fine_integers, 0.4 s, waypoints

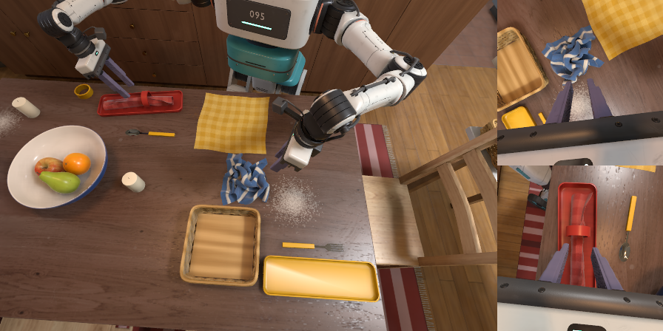R 403 -410 97, -10 30 -95, 95 30 0, 46. L 540 203 181, -1 -26 -97, -100 4 0, 30. Base. Camera 837 214 754, -41 -13 -90, -34 94 2
40295,-40992,9672,-16940,-23102,-2738,4606,54011,20344,18136,20406,-21209,2676,3005,0,0,0

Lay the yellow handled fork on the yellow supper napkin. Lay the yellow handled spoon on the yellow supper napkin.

41665,-40385,12278,-21722,-20163,-2627,4606,54156,20505,18144,20405,-21198,2671,3005,0,1,-4
